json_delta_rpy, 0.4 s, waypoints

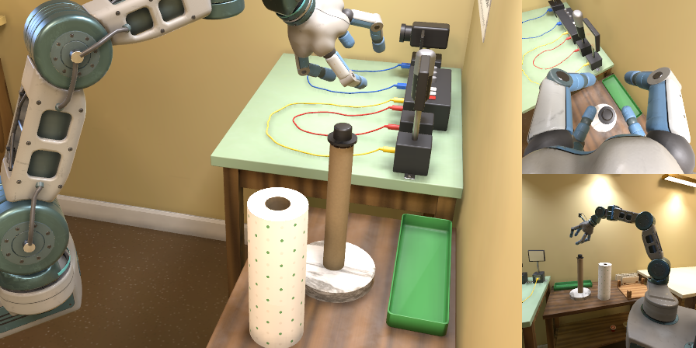R 659 -167 1222, 75 6 -66, -34 -82 -45, 72, tips 0 -43 157, 48 0 158, 0 48 158, -48 0 158. Base. Camera -3 -954 1592, 45 74 -51, 85 -52 0

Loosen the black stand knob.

{"arm": {"position": {"x": 1.2, "y": -4.6, "z": -36.1}, "rotation": {"roll": 4.0, "pitch": 26.1, "yaw": -19.5}, "grip": 0.35, "thumb": {"thumb_x": 0.0, "thumb_y": 8.2, "thumb_z": -1.0}, "index": {"index_x": -12.9, "index_y": 0.0, "index_z": -2.0}, "middle": {"middle_x": 0.0, "middle_y": -12.9, "middle_z": -2.0}, "ring": {"ring_x": 12.9, "ring_y": 0.0, "ring_z": -2.0}}, "base": {"forward": 0.4, "left": 0.0, "turn_left": 0.1}}
